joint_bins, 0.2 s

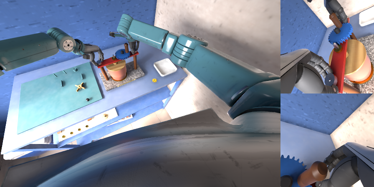R joints 75 7 -72 53 30 -84 81, 648 -132 198, 0 0 -100, 81 -59 0, 27, tips 15 24 125, 24 65 126, 6 66 125. L joints 90 28 -103 74 80 -40 17, 600 105 198, 0 1 -100, -81 59 0, 27, tips 15 -25 124, 24 -68 125, 6 -67 125. Torso joints 408. Base. Camera 100 -17 625, 46 -13 -88, -27 -96 0

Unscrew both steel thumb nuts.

128 127 128 127 128 128 128 58 128 128 128 128 124 128 128 125 128 128 128 128 128 128 128 128 60 128 130 128 128 130 128 128 131 128 128 128 128 128
